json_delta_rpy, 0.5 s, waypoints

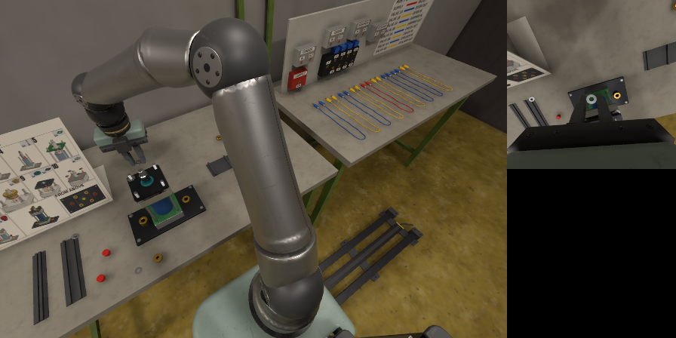R 537 174 190, 1 0 -100, -20 -98 0, 19. Base. Camera -3 110 678, 53 -33 -78, -53 -85 0

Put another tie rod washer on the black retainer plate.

{"arm": {"position": {"x": -52.7, "y": -33.1, "z": 43.9}, "rotation": {"roll": -0.4, "pitch": 0.6, "yaw": 11.3}, "grip": 0.14}, "base": {"forward": 0.0, "left": -0.1, "turn_left": 0.0}}
